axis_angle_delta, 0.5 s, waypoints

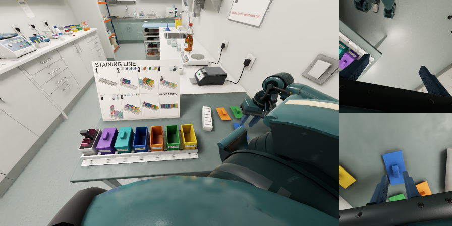R 175 -532 66, 2 0 -100, 70 71 1, 32. L 299 249 277, 0 0 -100, 0 100 0, 110. Base. Head -34 45. Camera 97 -46 467, 59 -40 -70, -57 -82 0

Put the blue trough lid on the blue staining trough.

right position: 0.2 -0.1 -4.2; rotation: 0.15 0.47 -0.87 1.0
left position: 0.0 0.0 0.0
